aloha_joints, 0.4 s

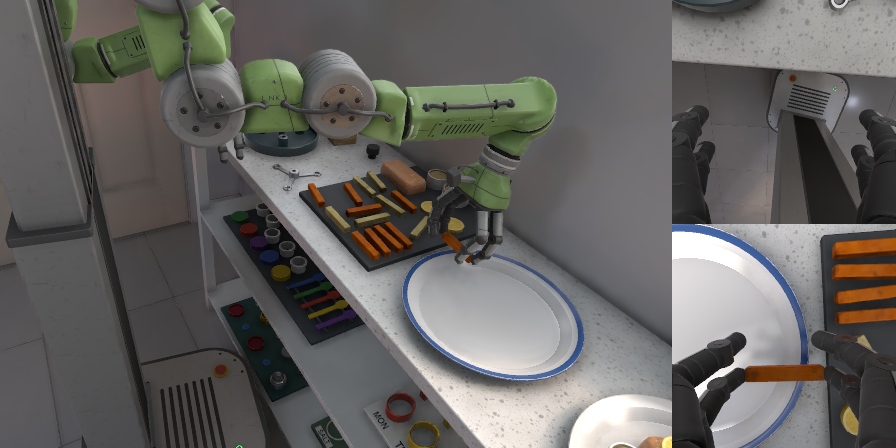R joints 8 9 70 13 123 139 22, 510 -275 68, -28 -2 -96, -10 99 1, 56, tips 18 -40 146, 18 32 146, -18 44 146, -18 -44 146. L joints -5 -63 34 138 125 142 -127, 184 188 70, 0 0 -100, 22 -98 0, 126, tips 18 74 147, 18 -74 147, -18 -74 147, -18 74 147. Torso joints 806. Base. Camera 30 -806 565, 35 74 -58, 93 -37 9
[-0.094, -1.092, 0.600, 2.414, 2.173, 2.476, -2.221, 1.00, 0.018, 0.074, 0.147, 0.018, -0.074, 0.147, -0.018, -0.074, 0.147, -0.018, 0.074, 0.147, 0.146, 0.164, 1.226, 0.222, 2.150, 2.430, 0.378, 0.44, 0.018, -0.040, 0.146, 0.018, 0.032, 0.146, -0.018, 0.044, 0.146, -0.018, -0.044, 0.146, 0.806, 0.000, 0.000, 0.000]

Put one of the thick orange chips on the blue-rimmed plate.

[-0.095, -1.092, 0.598, 2.414, 2.174, 2.475, -2.219, 1.00, 0.018, 0.074, 0.147, 0.018, -0.074, 0.147, -0.018, -0.074, 0.147, -0.018, 0.074, 0.147, 0.300, 0.456, 0.885, 0.233, 2.242, 2.242, 0.324, 0.44, 0.018, -0.040, 0.146, 0.018, 0.031, 0.146, -0.018, 0.034, 0.146, -0.018, -0.034, 0.146, 0.806, 0.000, 0.000, 0.000]
